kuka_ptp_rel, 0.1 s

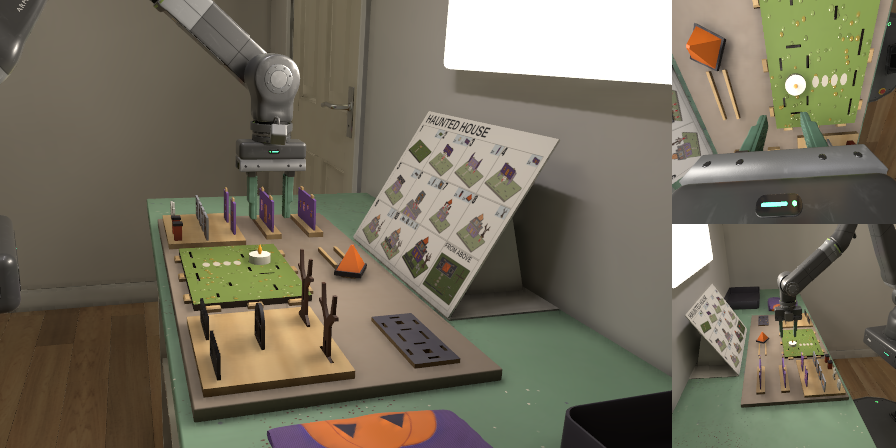R joints 5 45 86 1 50 94, 562 -104 104, 0 2 -100, -99 17 0, 47. Torso joints 477. Base. Camera 165 -1072 366, 46 85 -26, 88 -47 4

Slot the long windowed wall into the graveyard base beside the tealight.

PTP_REL {A1 -1.88, A2 0.62, A3 -2.62, A4 -0.03, A5 1.96, A6 1.93}
